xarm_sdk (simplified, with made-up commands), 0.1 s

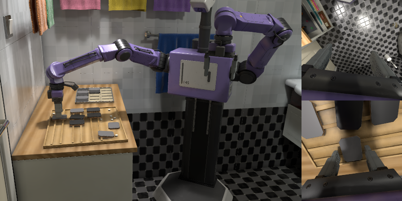R 555 -581 46, 0 0 -100, 81 59 0, 62. L 486 172 318, 0 0 -100, 0 100 0, 94. Base. Camera 1651 367 597, -87 -36 -33, -39 92 3
right.set_servo_cartesian([555.1, -580.6, 46.4, 179.9, 0.1, 126.0])
right.set_gripper_position(562)
left.set_servo_cartesian([485.6, 172.2, 317.6, 180.0, 0.0, 180.0])
left.set_gripper_position(850)
base.move(0.0, 0.0, 0.0)

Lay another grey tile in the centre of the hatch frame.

right.set_servo_cartesian([554.4, -580.7, 44.2, 179.9, 0.2, 126.0])
left.set_servo_cartesian([485.6, 172.4, 317.5, 180.0, 0.1, 180.0])
base.move(0.1, 0.0, 0.0)
